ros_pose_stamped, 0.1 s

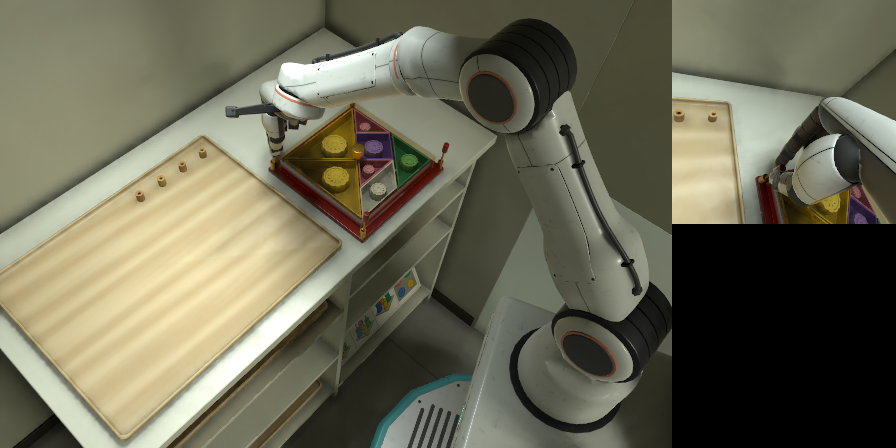R 697 -292 85, 5 5 -100, 54 -84 -1, 0, tips 21 52 176, 23 80 178, 9 62 96, -14 58 85, -30 57 77. Base. Camera 277 496 1044, 19 -55 -81, -92 -38 4
pose: {position: {x: 0.6973, y: -0.2925, z: 0.0846}, orientation: {x: -0.959, y: -0.281, z: -0.032, w: 0.015}}
gripper: {position: 0.0000}
thumb: {thumb_x: 0.0213, thumb_y: 0.0519, thumb_z: 0.1761}
index: {index_x: 0.0230, index_y: 0.0799, index_z: 0.1781}
middle: {middle_x: 0.0091, middle_y: 0.0617, middle_z: 0.0958}
ring: {ring_x: -0.0136, ring_y: 0.0577, ring_z: 0.0851}
little: {little_x: -0.0301, little_y: 0.0572, little_z: 0.0768}
base: {forward: 0.0000, left: 0.0000, turn_left: 0.000}

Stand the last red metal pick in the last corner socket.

pose: {position: {x: 0.6972, y: -0.2931, z: 0.0905}, orientation: {x: -0.959, y: -0.281, z: -0.032, w: 0.015}}
thumb: {thumb_x: 0.0224, thumb_y: 0.0612, thumb_z: 0.1733}
index: {index_x: 0.0246, index_y: 0.0714, index_z: 0.1755}
middle: {middle_x: 0.0091, middle_y: 0.0617, middle_z: 0.0917}
ring: {ring_x: -0.0146, ring_y: 0.0586, ring_z: 0.0811}
little: {little_x: -0.0301, little_y: 0.0582, little_z: 0.0738}
